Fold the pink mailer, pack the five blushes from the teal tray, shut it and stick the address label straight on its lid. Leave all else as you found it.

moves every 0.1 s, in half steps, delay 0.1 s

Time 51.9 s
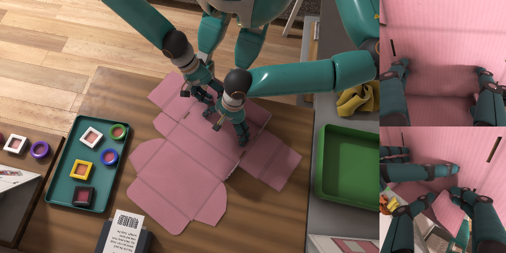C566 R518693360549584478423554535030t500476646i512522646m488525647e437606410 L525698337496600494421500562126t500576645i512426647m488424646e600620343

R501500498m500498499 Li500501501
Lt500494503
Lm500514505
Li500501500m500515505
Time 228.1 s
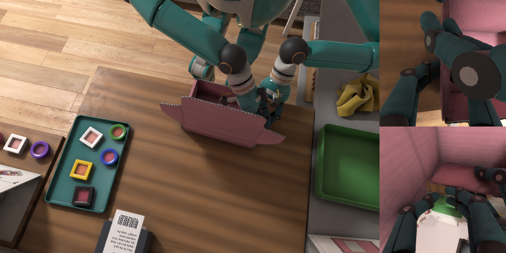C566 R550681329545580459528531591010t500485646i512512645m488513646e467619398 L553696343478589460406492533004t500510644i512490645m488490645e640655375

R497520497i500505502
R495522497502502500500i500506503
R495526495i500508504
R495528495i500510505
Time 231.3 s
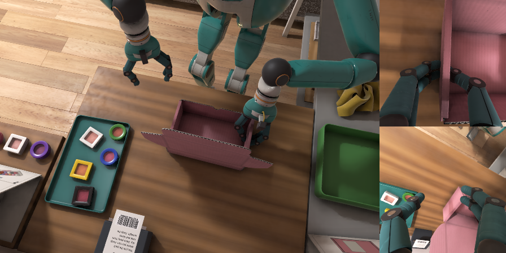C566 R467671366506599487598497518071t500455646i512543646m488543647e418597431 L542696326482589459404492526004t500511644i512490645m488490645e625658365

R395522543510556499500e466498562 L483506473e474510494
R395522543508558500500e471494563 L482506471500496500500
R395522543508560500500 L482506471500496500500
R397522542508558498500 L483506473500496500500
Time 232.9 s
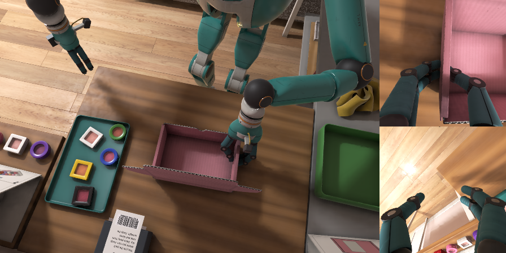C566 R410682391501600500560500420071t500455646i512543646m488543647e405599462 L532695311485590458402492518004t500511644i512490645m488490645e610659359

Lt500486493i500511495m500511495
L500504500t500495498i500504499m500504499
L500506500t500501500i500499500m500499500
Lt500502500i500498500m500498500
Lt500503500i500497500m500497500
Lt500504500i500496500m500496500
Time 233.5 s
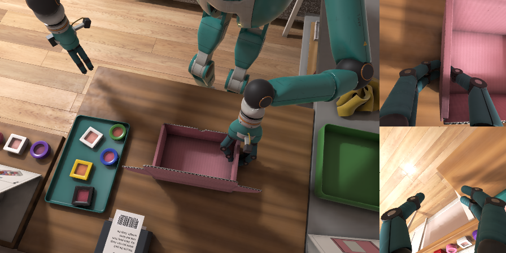C566 R410682391501600500560500420071t500455646i512543646m488543647e405599462 L532696311485589458402492518008t500513645i512488645m488488645e610659359

Lt500512500i500488501m500488501
Lm500490501
Lm500492501
Li500496500
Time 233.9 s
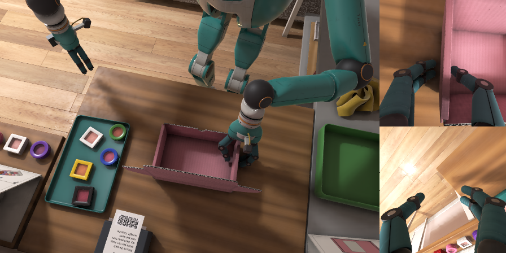C566 R410682391501600500560500420071t500455646i512543646m488543647e405599462 L532696311485590458402492518029t500524645i512478646m488478646e610659359

hold
Lt500501501
L500494500
L502474501500504500500
L504450501500506500500
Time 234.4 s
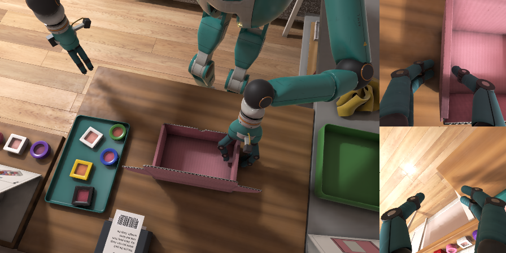C566 R410682391501600500560500420071t500455646i512543646m488543647e405599462 L532695311485590458402492518034t500526646i512475646m488476647e610659359

L505432505500506502500
L509422510503504503500
L525416518509502510500
L544416528519502520500e549478508
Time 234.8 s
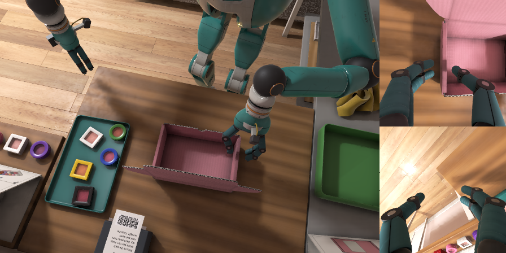C566 R410682391501600500560500420071t500455646i512543646m488543647e405599462 L533680313481590460403490522034t500527646i512475646m488476647e612653356

L563428538531502531500e573490527
L573440543536502538500e587498544
L578446546539502542500e586506555
L573448545537500540500e570510557
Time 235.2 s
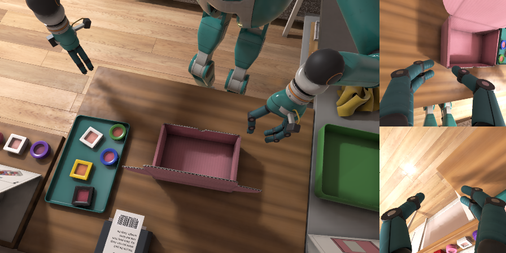C566 R410682391501600500560500420071t500455646i512543646m488543647e405600461 L547665322459589480409463519034t500526646i512475646m488476647e627650361

L548468527525500525500
L517488508
L500500500
hold
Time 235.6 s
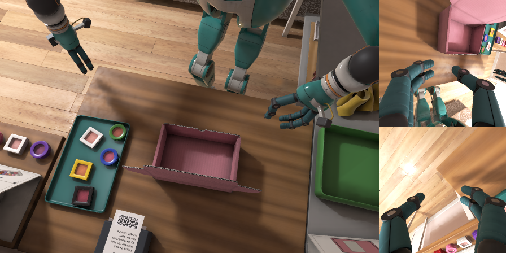C566 R410682391501600500560500420071t500455646i512543646m488543647e405599462 L555659327446584492416447513034t500526646i512475646m488476647e637651369

hold
hold
L500502502
L500504502
hold
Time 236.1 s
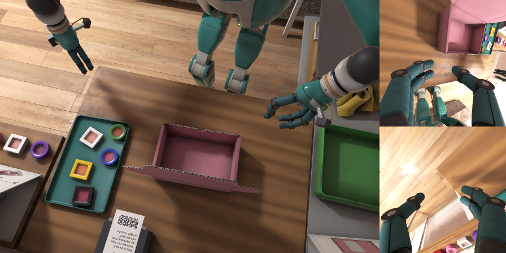C566 R410682391501600500560500420071t500455646i512543646m488543647e405599461 L555659327447584492416448512034t500526646i512475646m488476647e637651369

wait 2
E500509
E499533
E497563
E495586
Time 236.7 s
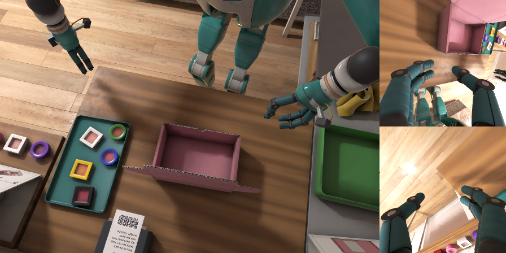C566 R410682391501600500560500420071t500455646i512543646m488543647e405599461 L555659327446584492416448512034t500526646i512475646m488476647e637651369

E495589
E496570
hold
hold
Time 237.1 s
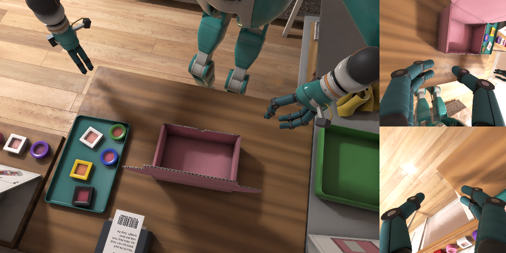C566 R410682391501600500560500420071t500455646i512543646m488543647e405599461 L555659327446584492416448512034t500526646i512475646m488476647e637652369

hold
hold
hold
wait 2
B503499504
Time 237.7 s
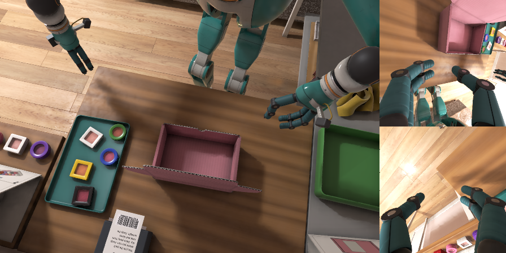C566 R410682391501600500560500420071t500455646i512543646m488543647e405599461 L555659327446584492416448512034t500526646i512475646m488476647e637652369

B510496517
B520493534
L497502497 B530490550
R497504495 B537488561
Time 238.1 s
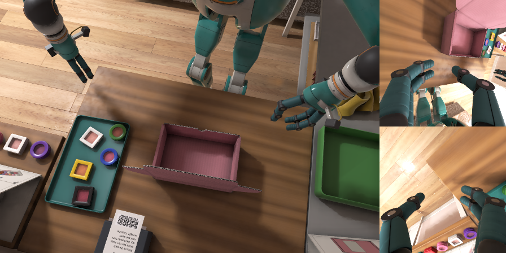C566 R411682379500600500566500425071t500455646i512543646m488543647e402599452 L560659325447584489415447507034t500526646i512475646m488476647e638651371

B540487566
B539488565
B535489558
B528491546
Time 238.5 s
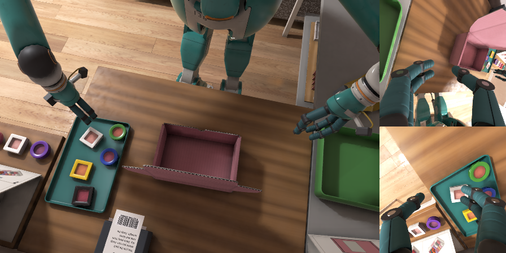C566 R417683341501600500579500439071t500455646i512543646m488543647e395599413 L573659317450584479415448490034t500526646i512475646m488476647e642652378

B518494531
B507497513
hold
hold
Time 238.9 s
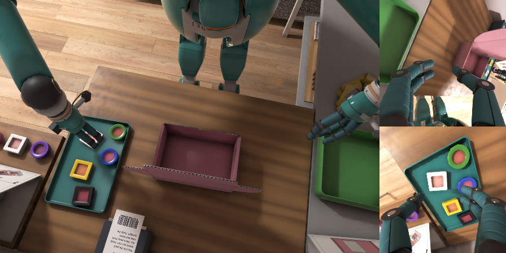C566 R422683327500600501583500445071t500455646i512543646m488543647e394599392 L580659315452584475416447484034t500526646i512475646m488476647e643652382

hold
hold
hold
hold
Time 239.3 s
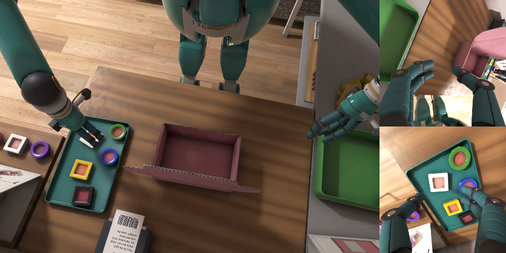C566 R422683328500600500583500445071t500455646i512543646m488543647e394599393 L579659316452584475416448484034t500526646i512475646m488476647e643652382

hold
E493491
E475467
E451435
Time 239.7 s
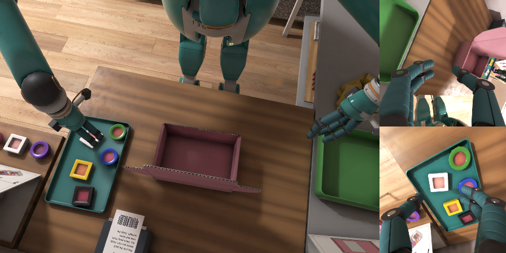C566 R422682328500600500583500445071t500455646i512543646m488543647e394599393 L579659316452584475416448484034t500526646i512475646m488476647e643651382

E433410
E428403
E439418
hold
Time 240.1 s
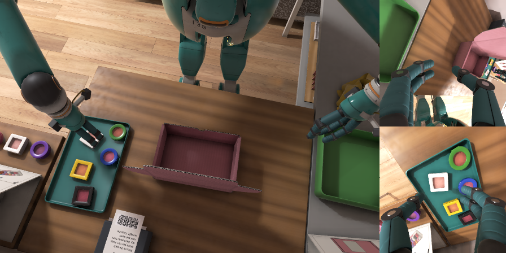C566 R422682328500600500583500445071t500455646i512543646m488543647e394599393 L579659316452584475416448484034t500526646i512475646m488476647e643651382

hold
hold
hold
hold
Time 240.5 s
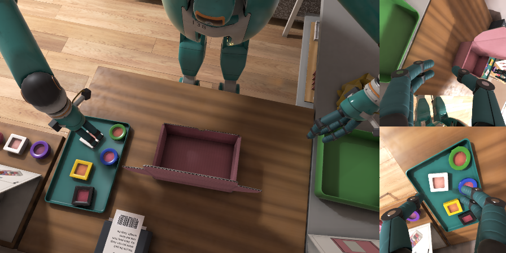C566 R422682328500600500583500445071t500455646i512543646m488543647e394599393 L579659316452584475416448484034t500526646i512475646m488476647e643651382

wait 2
R494534508500498500500i500499500m500499500
R490566516500496500500t500505500i500496500m500496500
R490570516500496500500t500503500i500498500m500498500
R496552508t500505499i500495500m500495500
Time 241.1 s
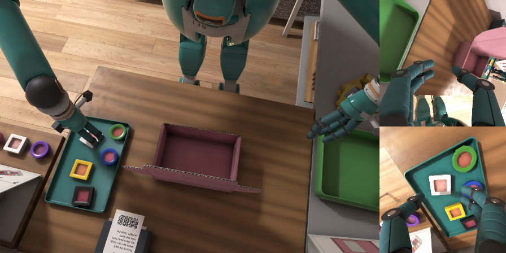C566 R421689330500600501584500446069t500456646i512542646m488542647e393602393 L580659316452584475416448484034t500526646i512475646m488476647e643652382

R499542503t500500499i500499500m500501500
R500534500t500499500m500501500
R500520500i500501500
hold
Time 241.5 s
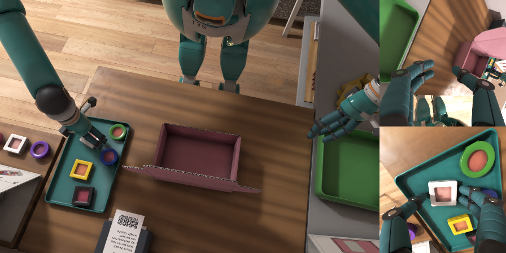C566 R420699331500600500585500447064t500459645i512540646m488540647e394607392 L579659316452584475416448484034t500526646i512475646m488476647e643651382

Ri500501500
R499506503500500500500
hold
Rt500504500i500496500m500496500
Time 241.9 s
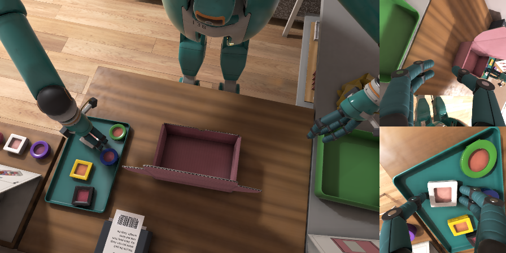C566 R420699331500600500585500447065t500459645i512540646m488540646e394607392 L580659316452584475416448484034t500526646i512475646m488476647e643651382

Rt500507500i500494500m500494500
R500504500t500510499i500493499m500493499
R500504500t500519497i500486498m500486498
Rt500526493i500481496m500481496
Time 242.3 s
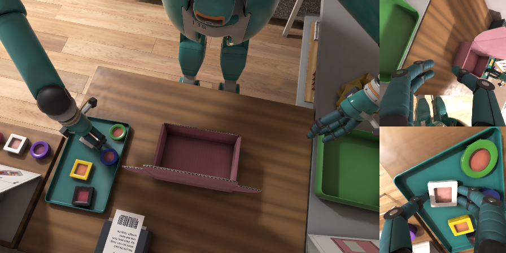C566 R420699331500600500584500447053t500464645i512535646m488535646e394607392 L579659316452584475416448484034t500526646i512475646m488476647e643652382

Ri500483497m500482497
R501494502t500523493i500481496m500481496
R501452502t500523494i500482497m500482497
R506408498500498500500t500522495i500483497m500483497
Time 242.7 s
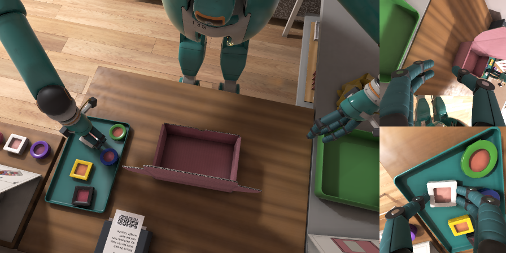C566 R420698331500600500585500447048t500467644i512532646m488532646e393607392 L579659316452584475416448484034t500526646i512475646m488476647e643652382

R525394492498494501500t500521495m500484497
R551410488500490500500t500519495i500484496e511462490
R579444479498484501500t500518496i500485497m500485497e528474462
R602474471499480503500t500517496i500486497m500486497
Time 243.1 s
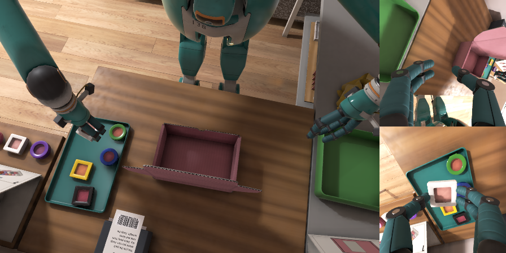C566 R428678329500600499587499451048t500467645i512533646m488533646e394598393 L579659316452584475416448484034t500526646i512475646m488476647e643651382

R610488469499478503500
R611490466496478501500t500516496i500487497m500487497
R610490469496478501500
R612492468496478501500
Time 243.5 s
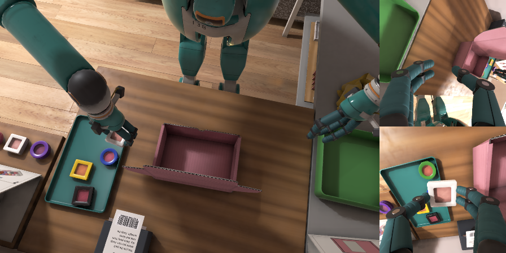C566 R451675322498600497594500466048t500467645i512533646m488533646e403598380 L579659316452584475416448484034t500526646i512475646m488476647e643651382

R611494466496478499500
R611496466496480499500e576502442
R608504463498486501500
R605514460498490501500
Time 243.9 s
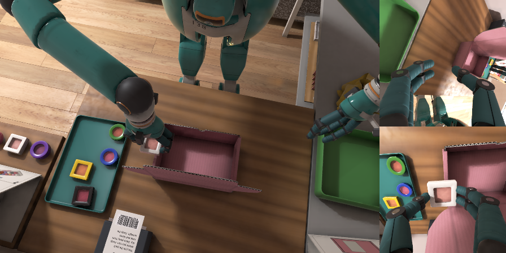C566 R475674314499600494598500481048t500467645i512533646m488533646e418599367 L579659316452584475416448484034t500526646i512475646m488476647e643651382

R601526455
R596536452497500499500
R580554460499504498500
R558568471
